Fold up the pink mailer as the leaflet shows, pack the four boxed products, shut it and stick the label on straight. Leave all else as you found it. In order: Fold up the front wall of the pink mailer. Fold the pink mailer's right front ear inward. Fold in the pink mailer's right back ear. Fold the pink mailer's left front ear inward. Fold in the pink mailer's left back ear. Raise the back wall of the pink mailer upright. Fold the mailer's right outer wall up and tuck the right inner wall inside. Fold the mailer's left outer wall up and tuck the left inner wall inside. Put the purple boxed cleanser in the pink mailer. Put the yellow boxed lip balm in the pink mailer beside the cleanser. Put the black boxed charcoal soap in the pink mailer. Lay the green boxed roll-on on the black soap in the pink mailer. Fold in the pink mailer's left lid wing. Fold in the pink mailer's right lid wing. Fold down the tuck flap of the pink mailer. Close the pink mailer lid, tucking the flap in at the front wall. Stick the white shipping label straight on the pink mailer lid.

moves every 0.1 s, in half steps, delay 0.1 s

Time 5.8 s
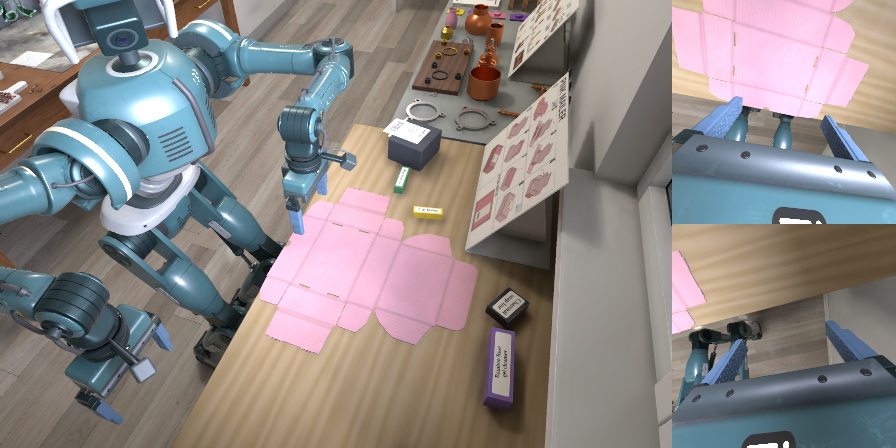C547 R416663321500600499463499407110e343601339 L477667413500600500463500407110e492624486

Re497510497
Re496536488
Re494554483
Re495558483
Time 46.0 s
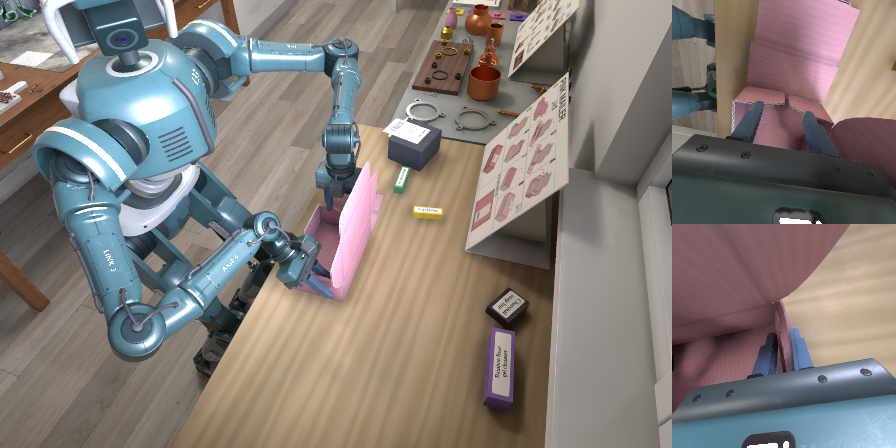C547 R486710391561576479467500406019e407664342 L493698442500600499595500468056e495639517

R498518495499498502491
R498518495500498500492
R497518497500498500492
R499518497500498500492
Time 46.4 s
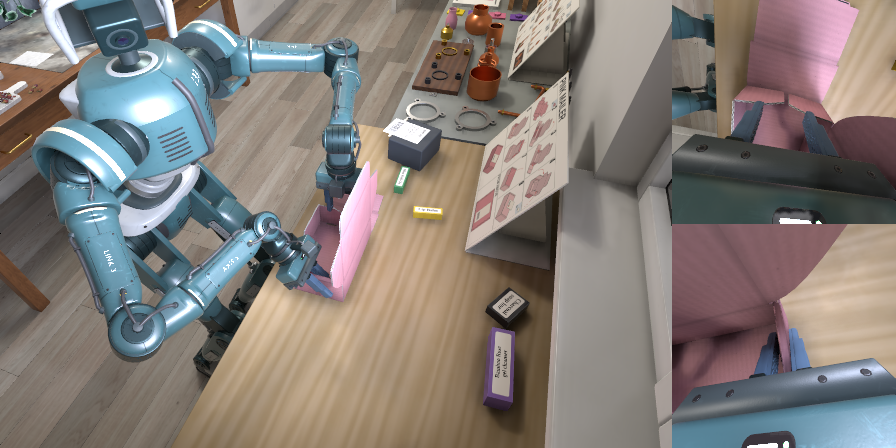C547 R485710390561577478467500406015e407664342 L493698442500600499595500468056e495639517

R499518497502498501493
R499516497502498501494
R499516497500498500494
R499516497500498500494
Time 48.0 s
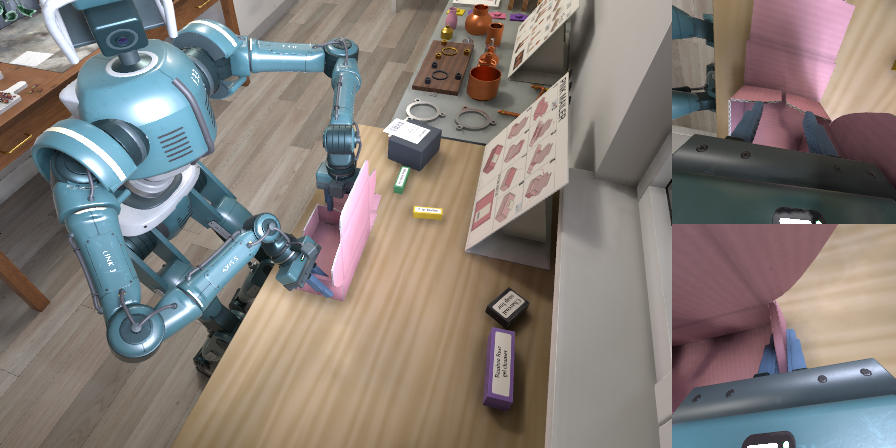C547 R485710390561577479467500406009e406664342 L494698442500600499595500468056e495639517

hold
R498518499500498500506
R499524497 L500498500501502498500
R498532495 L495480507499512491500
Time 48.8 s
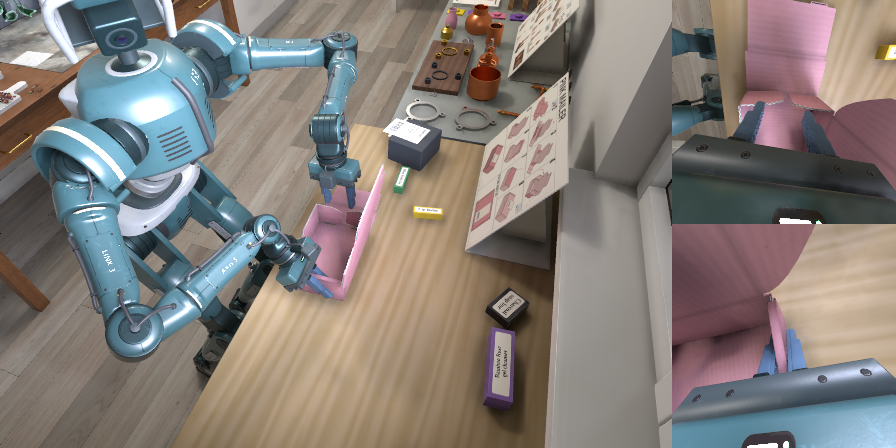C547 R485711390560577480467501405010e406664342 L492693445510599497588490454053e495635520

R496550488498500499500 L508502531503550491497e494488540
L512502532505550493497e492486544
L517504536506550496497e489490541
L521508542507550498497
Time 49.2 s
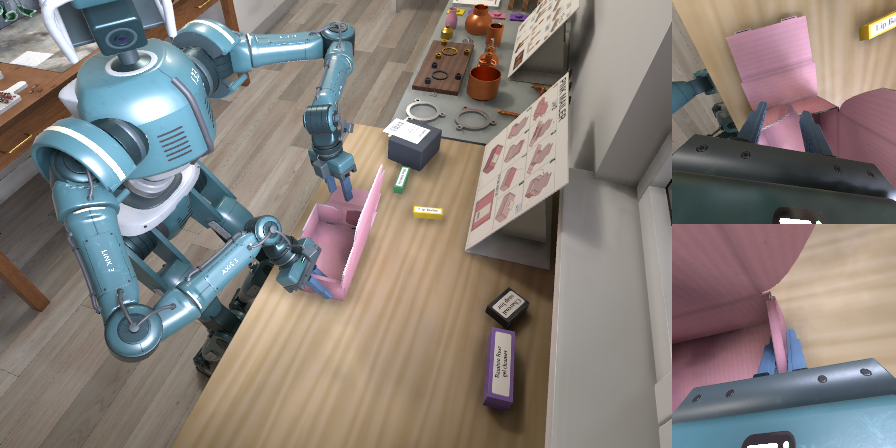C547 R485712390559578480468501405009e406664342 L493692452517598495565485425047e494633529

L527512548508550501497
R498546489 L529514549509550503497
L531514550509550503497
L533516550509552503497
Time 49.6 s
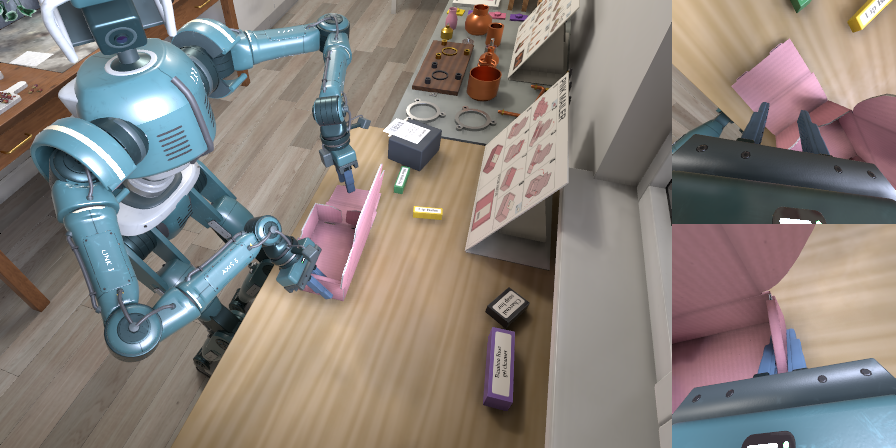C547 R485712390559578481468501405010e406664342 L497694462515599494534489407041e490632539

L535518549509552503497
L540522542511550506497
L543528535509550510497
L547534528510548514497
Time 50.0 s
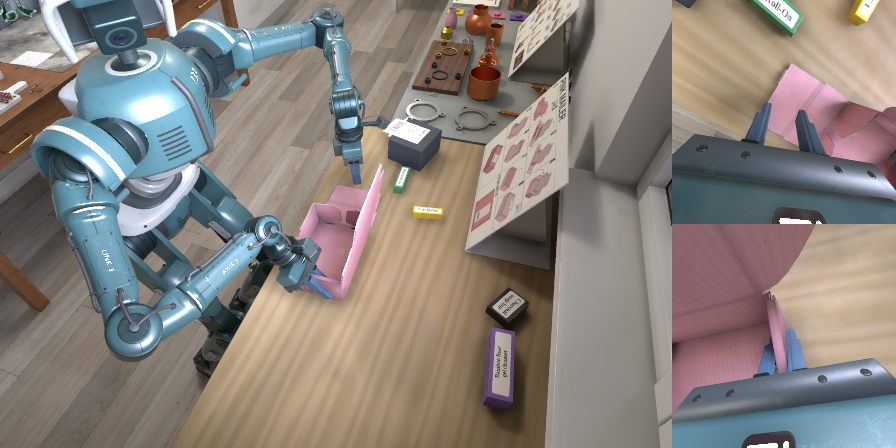C547 R485712390559579481468501405010e406664342 L504698472510599496498496400035e486633547

L549536522509546516497e508506484
L533524510507530511497e508502484
L515510501502512505497e505496491
L503502497500502500497e500500500
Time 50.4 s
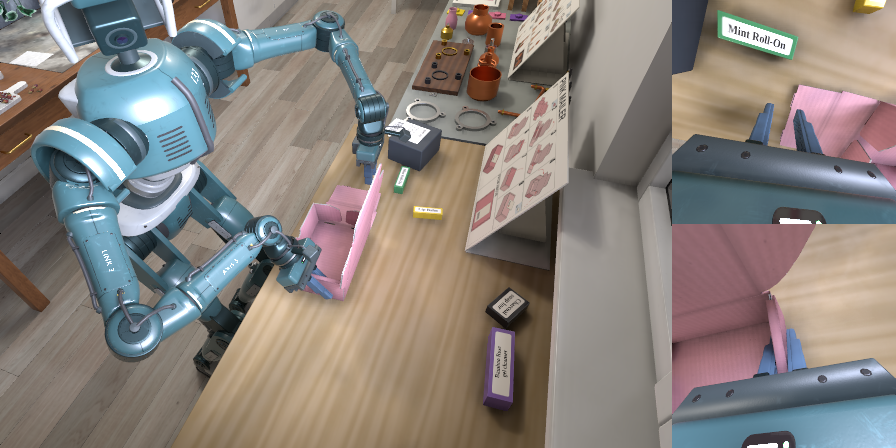C547 R485712390558579481468501405010e406664342 L513704477500600500469500405029e487634546

L503502497500500500497
L503502499500500500497
L501502498502500501497
L501502498502500501497
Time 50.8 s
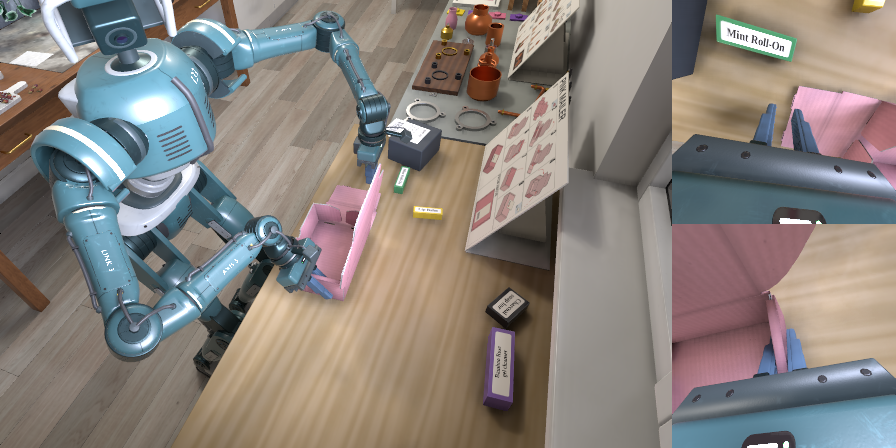C547 R485712390558579481468501405010e406664342 L513704477500600499468499405023e487634546

L503502497500500500497
L503502497500500500497
L503502499500500500497
L503502499500500500497
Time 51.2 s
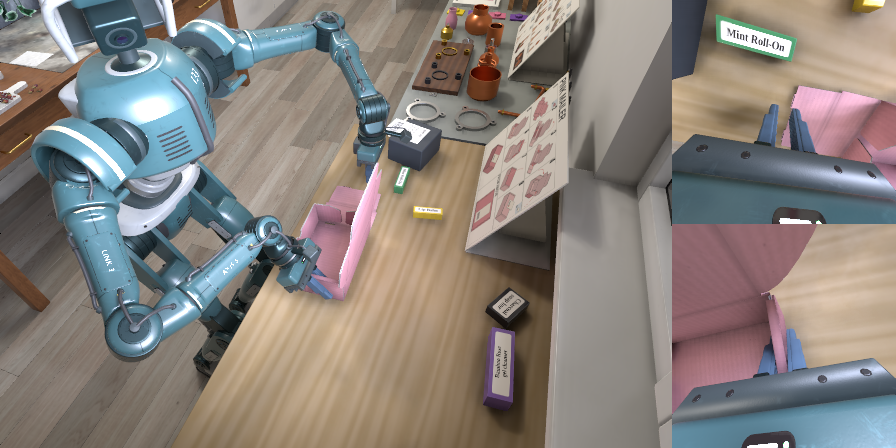C547 R485712390558579481468501405010e406664342 L513704477500600500468500405017e487634545

L503502499500500500497
L501502496502500501497
L501502496502500501497
hold
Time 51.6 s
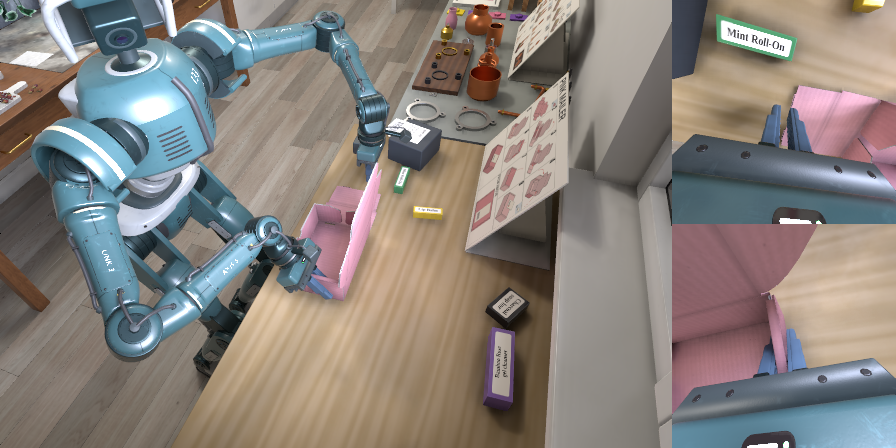C547 R485712390558579481468501405010e406664342 L513704477500600500468500405011e487634546

L503502499500500500497
hold
hold
L509528503
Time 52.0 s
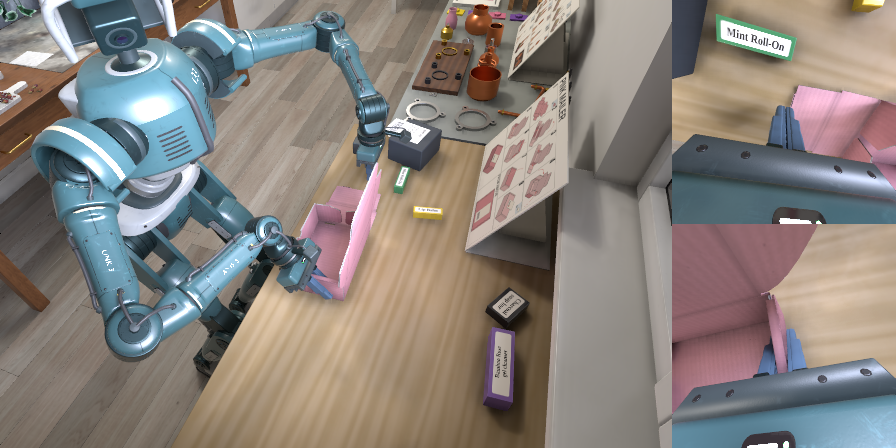C547 R485712390558579481468501405010e406664342 L513704477501600500468500405000e487634545

L515554506501498503500
L511558504
L505544498
L497524484
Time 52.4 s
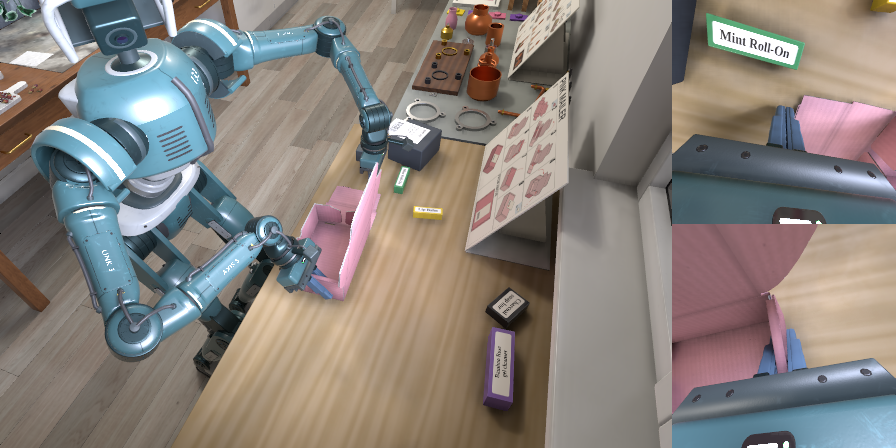C547 R485712390558579481468501405010e406664342 L515712478499600500469500405000e487637544

L493508472
L494492470e507494486
L497476480e504486495
L494460476495502502500e502482501
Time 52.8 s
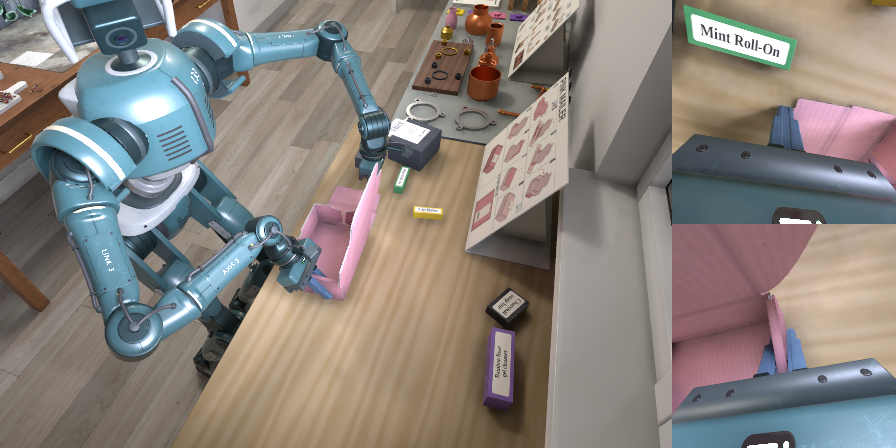C547 R485712390558579481468501405010e406664342 L514714475500600501469501405000e488638542

L489458471490502503500e501482503
L485462467478500507500
L476472461468500512500
L466488458460500515500
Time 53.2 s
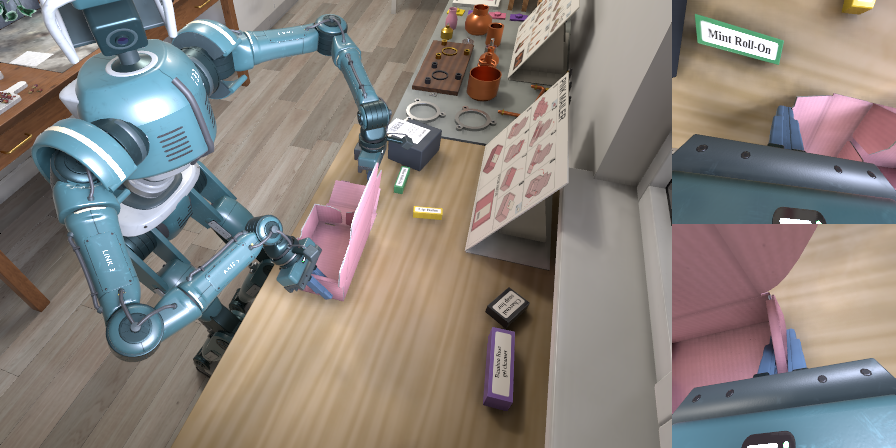C547 R485712390558579480467500405010e406665342 L513705472499600495469495405000e488635543

L460508458460500515500
L469522467463500514500
L474532473465500513500
L482542480468500512500
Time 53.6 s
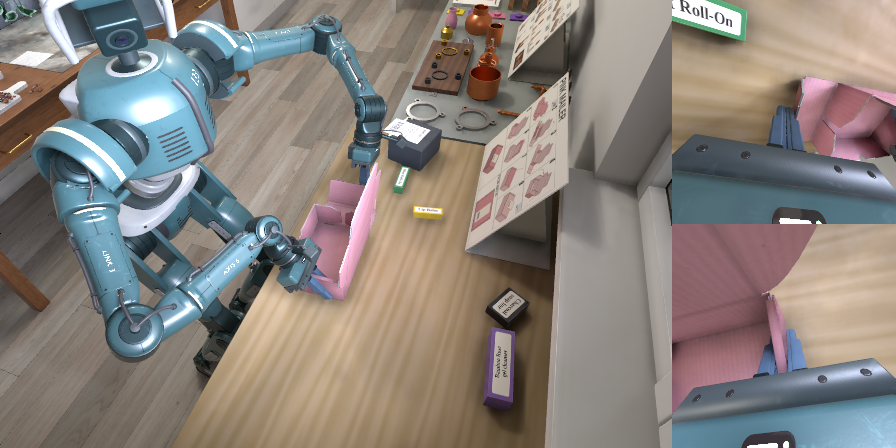C547 R485712390558579481468500405010e406664342 L506705465490594469470467410000e484638550

L482548485472500511500
L480548484481502510500
L476540478488504509500
L473526475493504508500
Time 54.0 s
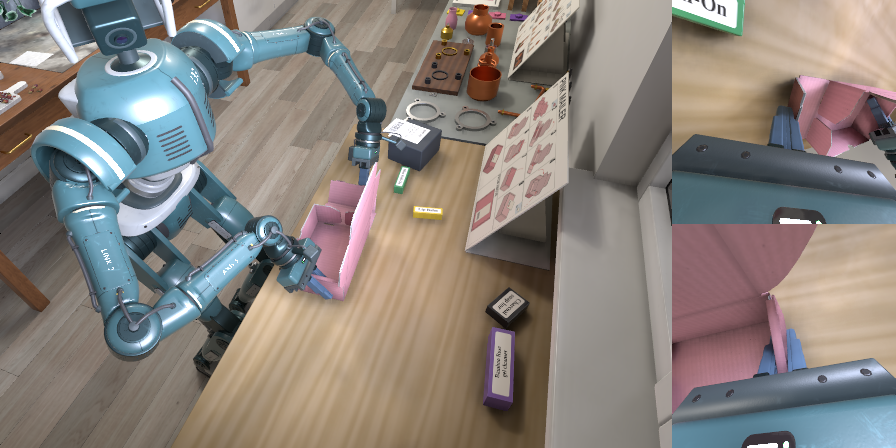C547 R485712390558579481468500405010e406664342 L506707465487585450473448419000e480642556

L472512473496504505500
L470492466493504502500
R502542490496502492506 L473474458489504496515
R502542490496504492500 L485466458484504490500
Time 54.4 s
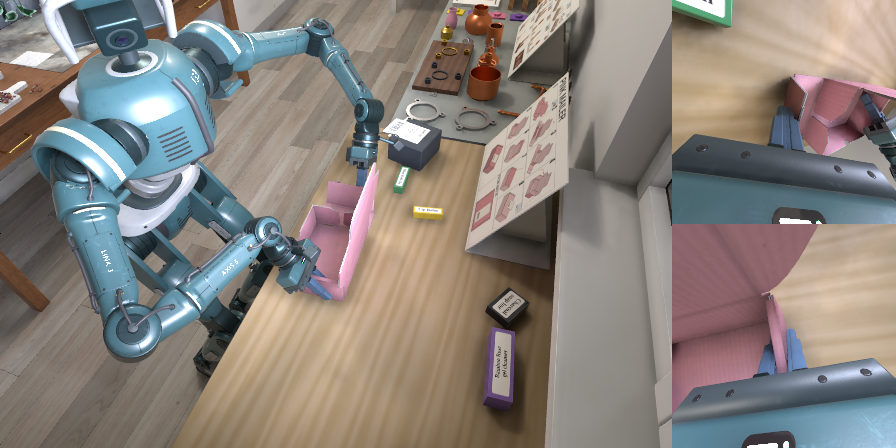C547 R485712390558579481469500405010e406664341 L503706462486583445473444422000e479643557

L491466461485502488529e502486501
L493472455490502486500e507492492
L495476449494502483525e512498485
L497486450492500480500e514500480
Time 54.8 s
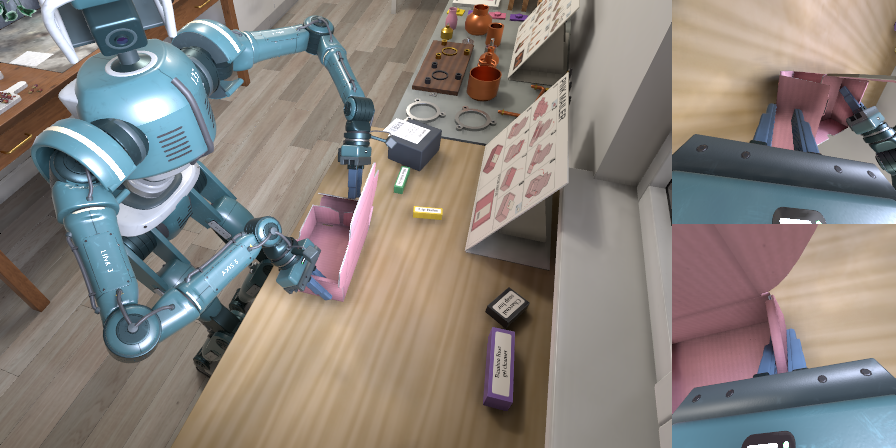C547 R485712390558579481469500405010e406664342 L501699454493578438466440428028e479641557

L499492451492500480521
L499498455492500480500
L501502458494500481500
L496502452494500481500
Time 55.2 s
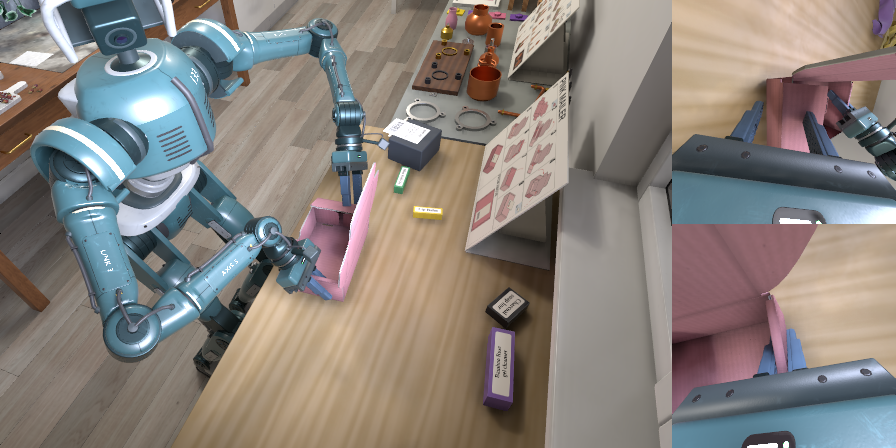C547 R485712390558579481469500405010e406664342 L500696445503575434458441431057e482642553

L494502447498500482497
L497504463506496483500
L504510484518490481494
L507514492525486479500
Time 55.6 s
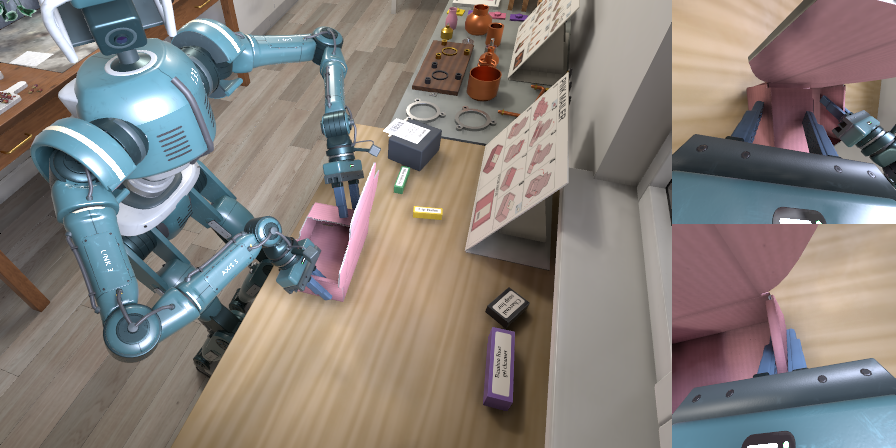C547 R485712390558579481469500405010e406664342 L499696436515573434451448431056e485645546

L505516491525484479495e522504451
L507518494525482479500
L506520496525484479492
L507526498526482482500
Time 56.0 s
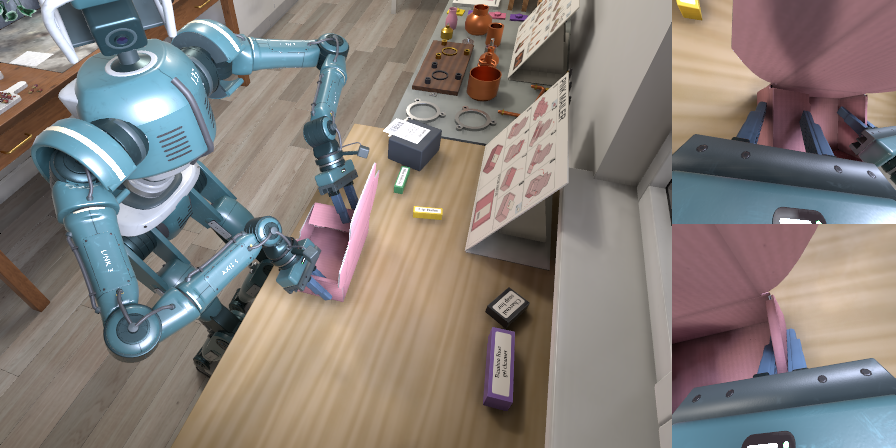C547 R485712389558579481469500405010e406664342 L500698436532579448453466419048e489646537

L504530499524482481490
L503536503521482478500
L501536503517484476490
L502536507514488486493
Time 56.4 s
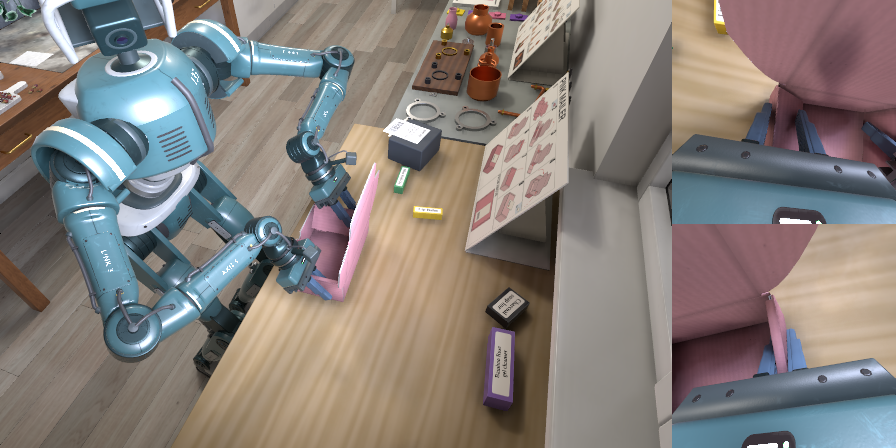C547 R485712389558579481469500405010e406664342 L501701437551580469462489408034e492649524

L502536507510494497492e498512482
L505536510506498502500e498506499
R501542492 L507532511504500501493
L505532508503500503500
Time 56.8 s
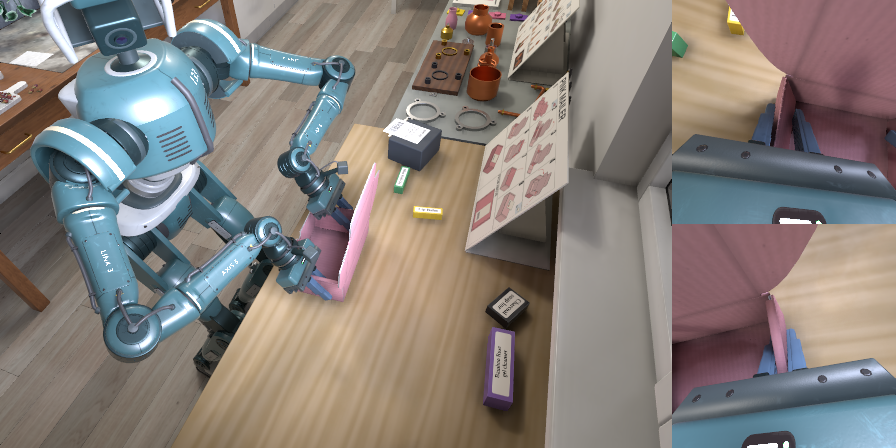C547 R484712389558579481469500405010e406664342 L501706438562576479469499405024e492652519

L505524510503500503490
L505518510503500503490
L505518510506500502490
L505516508504500501490
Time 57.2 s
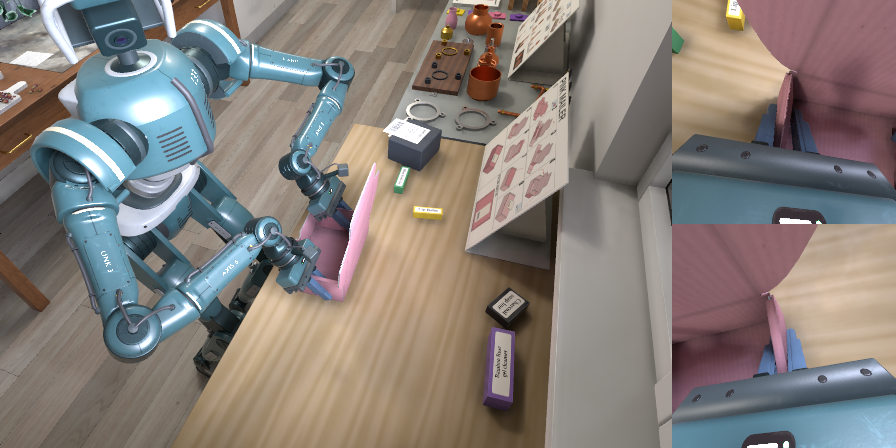C547 R484712389558579481469500405010e406664342 L501708438562576478468499405021e491653520

L504516506503500503491
L504516506501500503492
L504514506502502501492
L505514504502502501492
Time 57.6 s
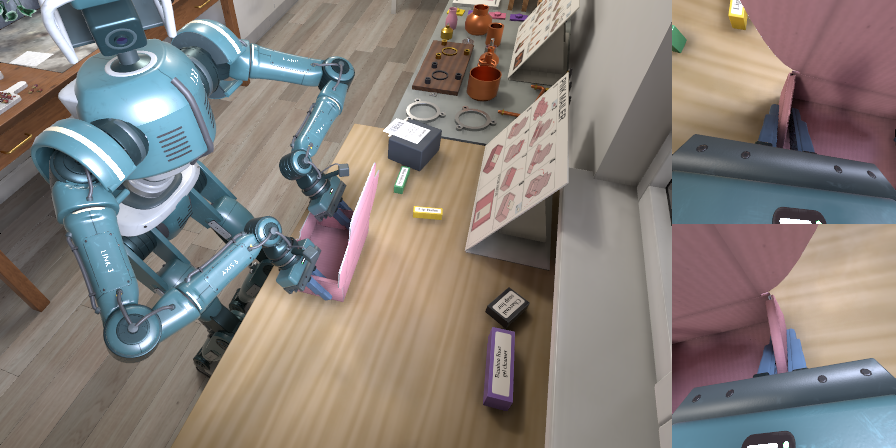C547 R484712389558579481469500405010e406664342 L501709439561576480469499405015e491653520

hold
L503514503
hold
hold
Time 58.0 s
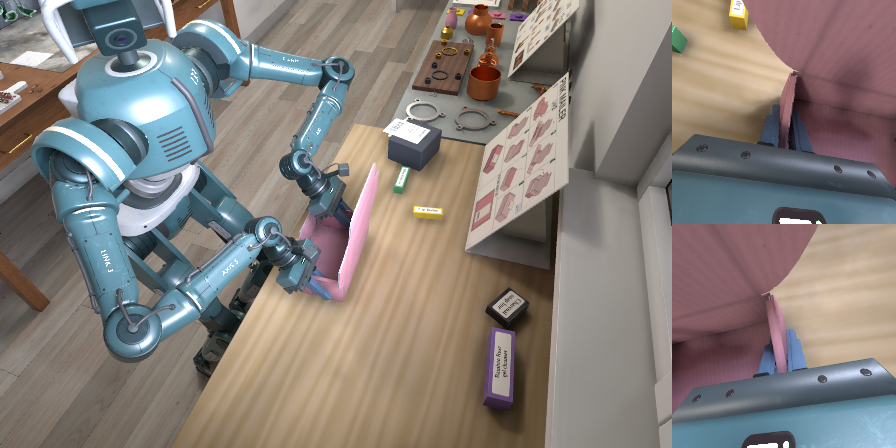C547 R485712389558579481469500405010e406664342 L501709439562576480469500405013e491653520

hold
hold
hold
hold
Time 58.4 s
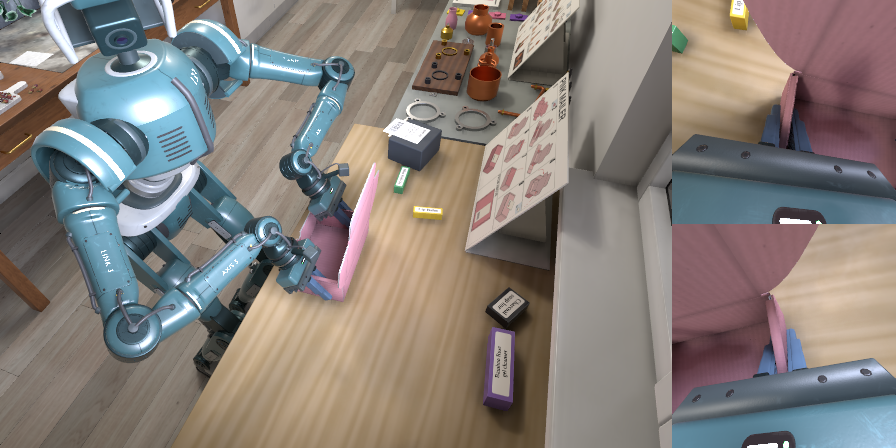C547 R485712389558579481469500405010e406664342 L501709439562576480469500405011e491653520

hold
hold
hold
hold
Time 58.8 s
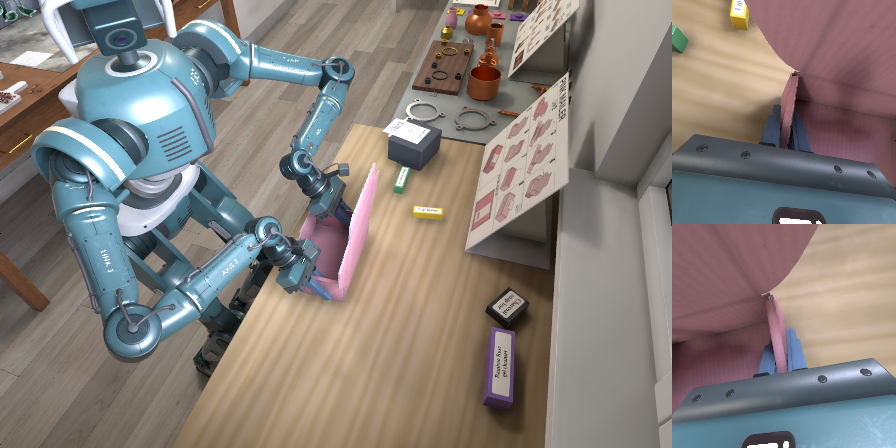C547 R485712389558579481469500405010e406664342 L501709439562576480469500405010e491653520

L502512501501502503490
hold
L503512499
hold
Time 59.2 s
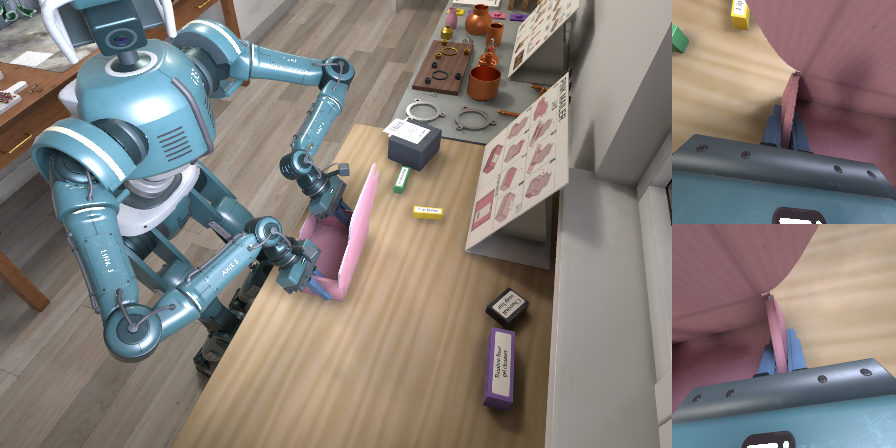C547 R485712389558579481469500405010e406664342 L501709440562576480469500405009e491653520

hold
hold
hold
hold
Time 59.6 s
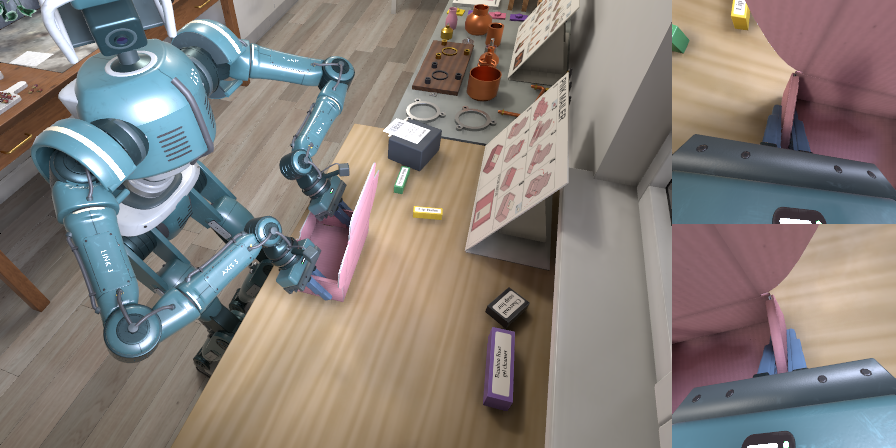C547 R485712389558579481469500405010e406664342 L501709440562576480469500405009e491653520

L501510496501502503510
L500508494
L500506494
L501504496
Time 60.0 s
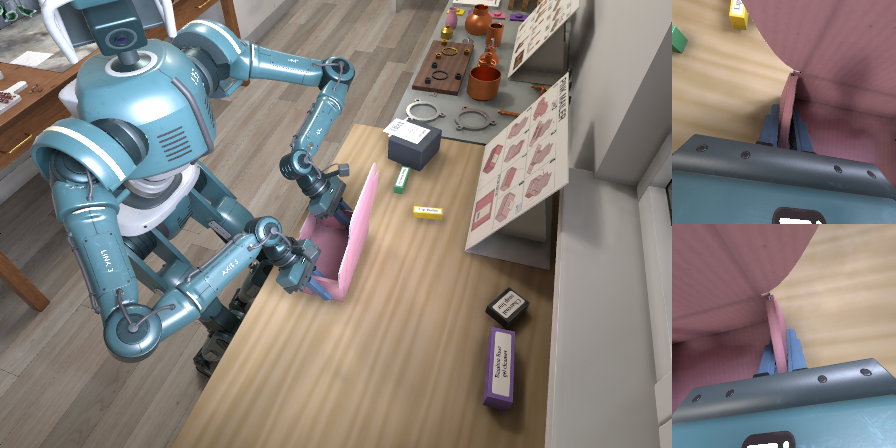C547 R485712389558579481469500405010e406664342 L501709439561577480469500405018e492653520

hold
L504504499500500500490
L504504499500500500490
L503504499500500500491
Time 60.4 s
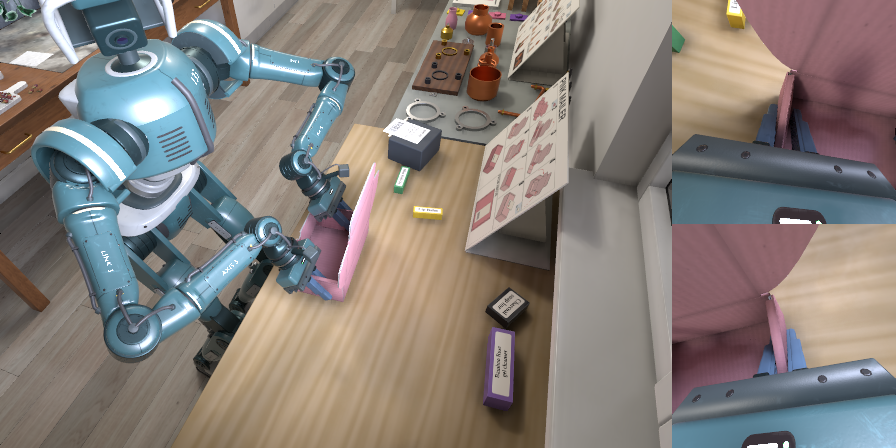C547 R485712389558579481469500405010e406664342 L501709439561577480469500405017e491653520

L501504496500502500493
L502504494500502500494
L502504494500502500495
L502504494500502500495
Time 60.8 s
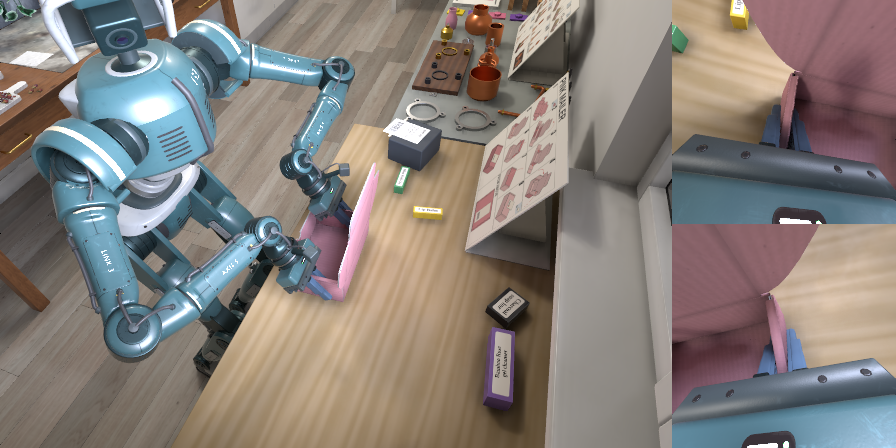C547 R485712389558579481469500405010e406664342 L501709439561577480469500405011e491653520

L502504494500502500495
hold
L502506494
hold
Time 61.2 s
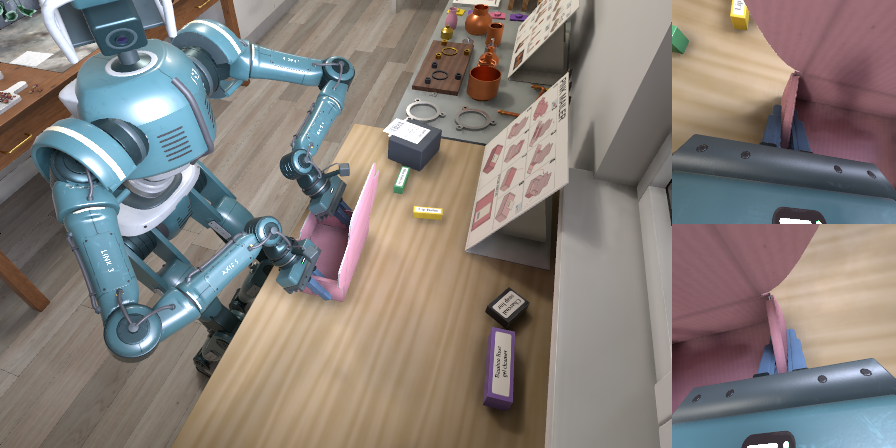C547 R484712389558579481468500405010e406664342 L501709440561577480469500405009e491653520

hold
hold
hold
L501514498499502502506
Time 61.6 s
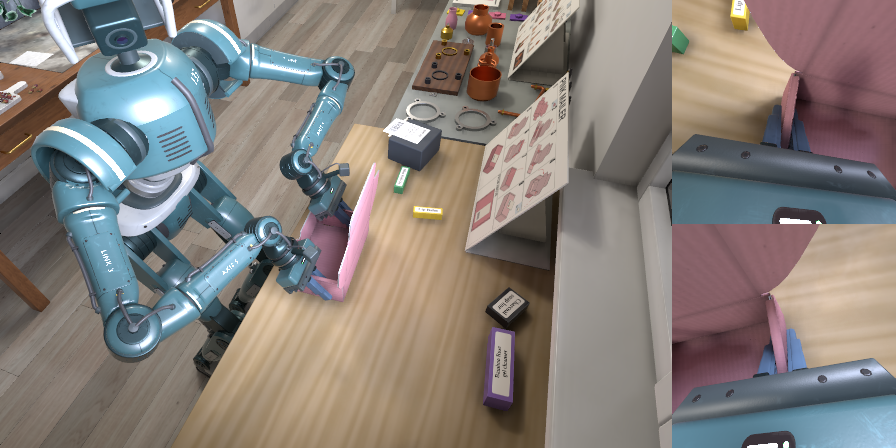C547 R484712389558579481468500405010e406664342 L501709440561576480469500405009e491653520

L502522501
L503530503
L504538508501502503506
L504544508
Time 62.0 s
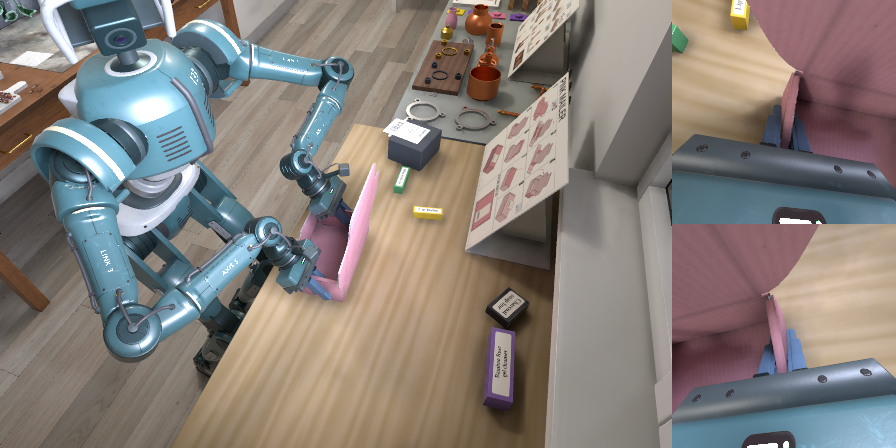C547 R484712389558579481468500405010e406664342 L501709440562576480469500405009e491653520

L505548510e495510507
L507544509501502498506e496510505
L507544509
L507542509
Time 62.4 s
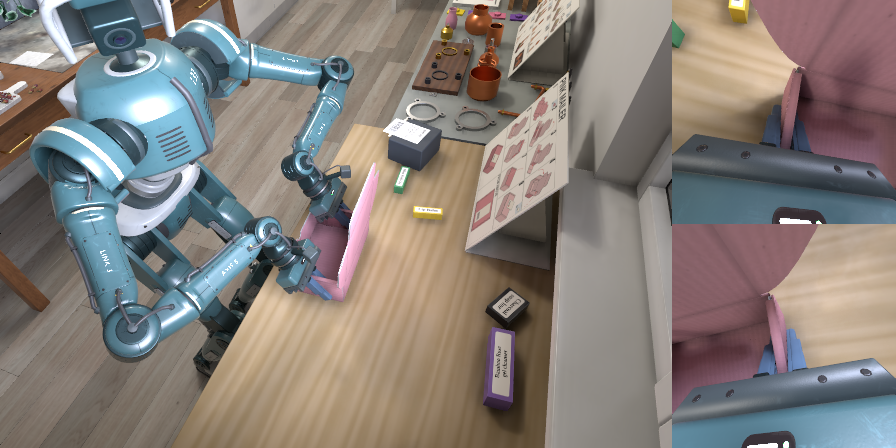C547 R484712389558579481468500405010e406664342 L501711440559578480469500405010e491653520

hold
hold
R500530494496502492524 L505530508500500494524
R499518496496500492500 L502518505
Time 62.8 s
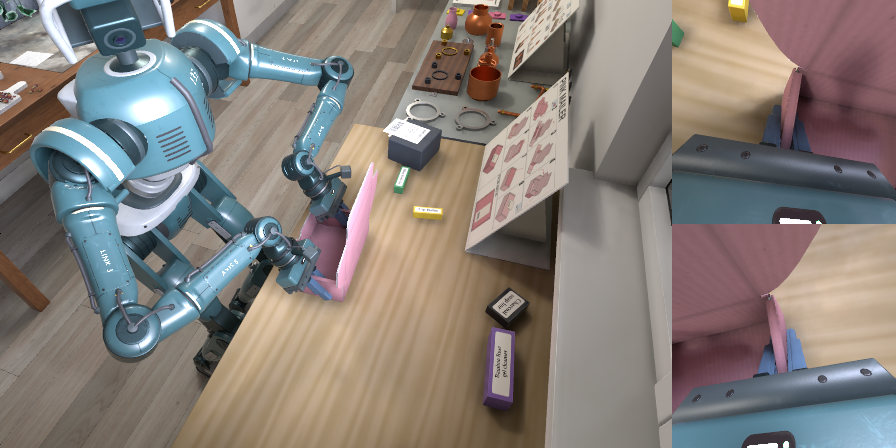C547 R484712389558579481468500405010e406664342 L501711440559578480469499405009e491653521

R501506498 L499504504
R499490497496498492500 L495488502498498493500
R489458500499498497500e497480490 L486458503499498497500
R480426503499500502500e505464487 L481426506501500503500
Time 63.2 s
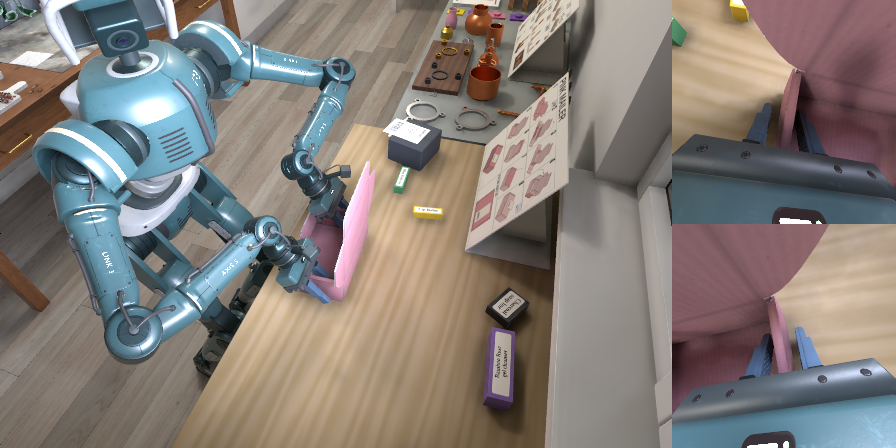C547 R484711390558579482470500405034e405664341 L500710440559579482470500405034e491653520

R473410505502500507500e509458486 L478412509504500508500
R470416500504500512500e507458486 L481418512505500510500
R469440469505502517500 L501438532506502517500
R466462436505504521500 L522460557509504522500
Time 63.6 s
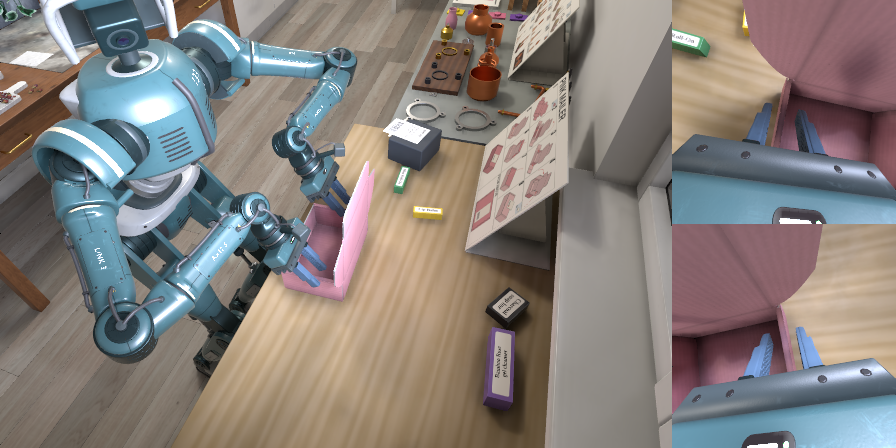C547 R479694390555582483470500405034e407656338 L496693442555582483470500405034e493645521

R465482415507504522500 L537482573509504527500
R466492407509504522500 L546494579511504528500e477470592
R466498407509504522500 L549500582511504528500
R466498407509504522500 L551500582511506528500
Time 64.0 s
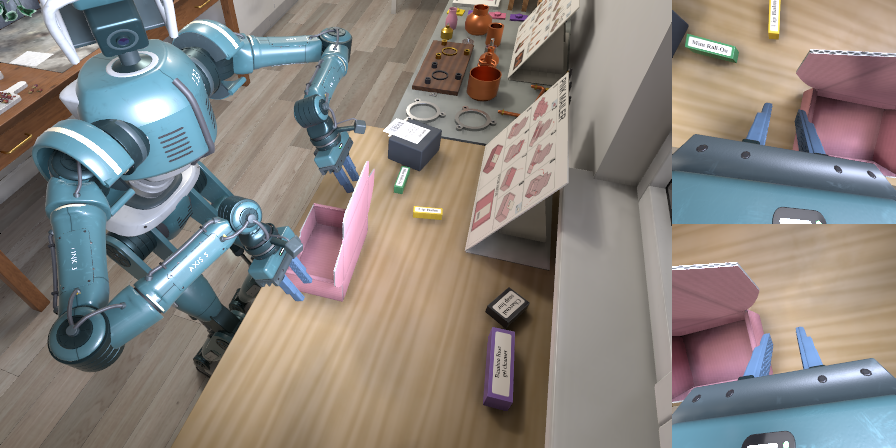C547 R473689377543589485468500405034e395648331 L501688453541590486467500405034e490639537

R467496405507504522500 L551498582511506529500
R467496405507504522500 L545498574509504527500
R467496405507504522500 L529500549506502517500
R468496412507504522500
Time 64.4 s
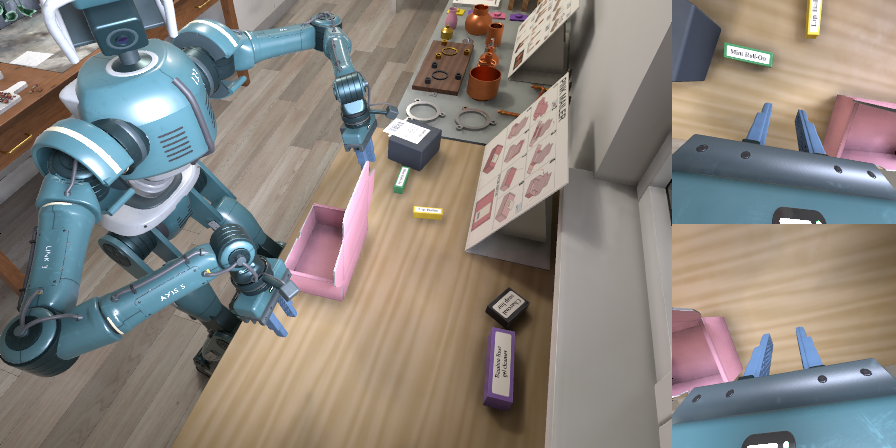C547 R466688357528596490465501406034e383643328 L511687471521598492464500407034e485635550

R479498446
R490500479
R498502499499500502500
hold
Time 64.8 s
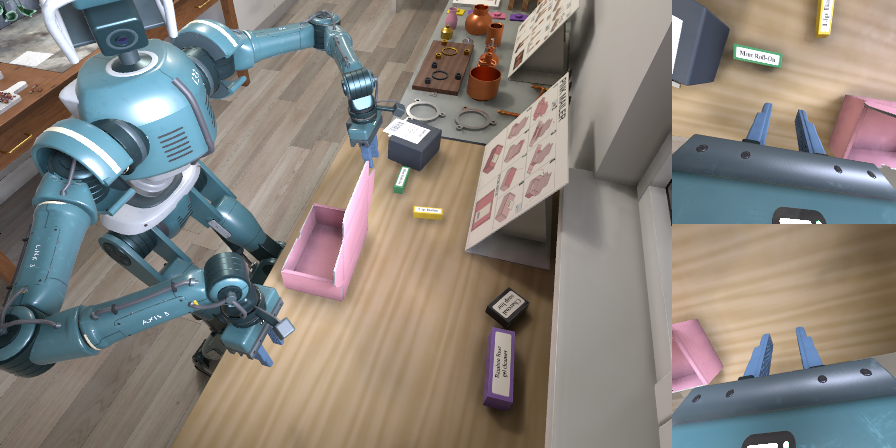C547 R460687343516598494463500407034e379640327 L513687475516599494463500407034e484635551

R502502501
B500500501
B505497510
B513492527
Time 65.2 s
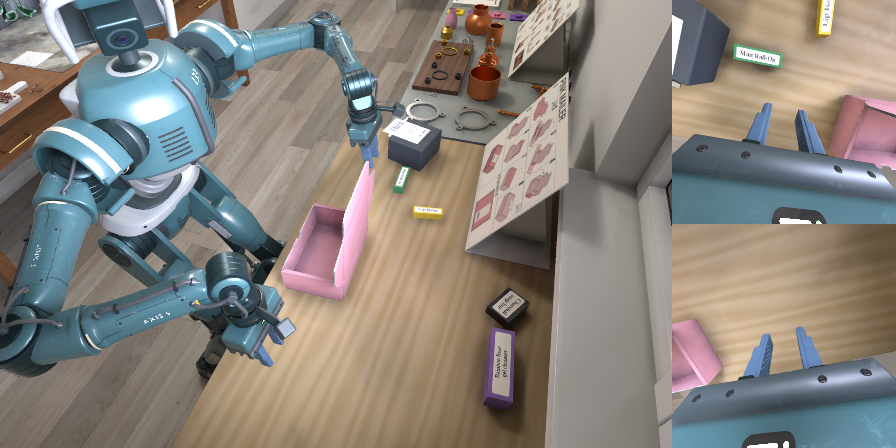C547 R460687343515599494463500407034e380641327 L513687475516599494463500407034e484635551

B522487546
B529484559
B531483563
B530484560
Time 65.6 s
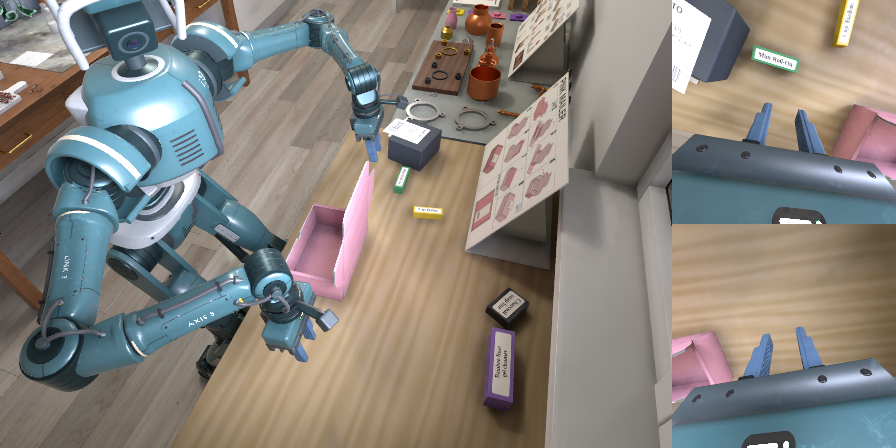C547 R476687344516599495472500404034e401641321 L516687481516599495472500404034e479635554

B525487550
B517491535
B507496515
hold
